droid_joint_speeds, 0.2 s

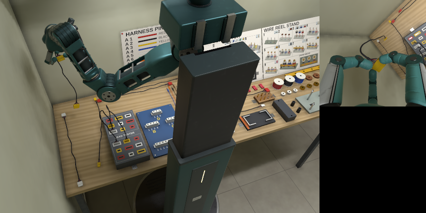R joints -71 49 114 -50 -105 -165, 359 414 1224, 39 11 -91, -88 -24 -41, 23, tips 0 -10 129, 21 12 138, -22 12 138. Torso joints 731. Base. Camera -611 385 1924, 61 -26 -75, -37 -93 2

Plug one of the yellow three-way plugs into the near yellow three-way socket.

[-0.02, -0.22, 0.03, -0.07, 0.09, 0.19, 0.95, 0.000, 0.000, 0.000, 0.000, 0.000, 0.000, 0.000, 0.000, 0.000, 0.000, 0.000, 0.000, 0.00]
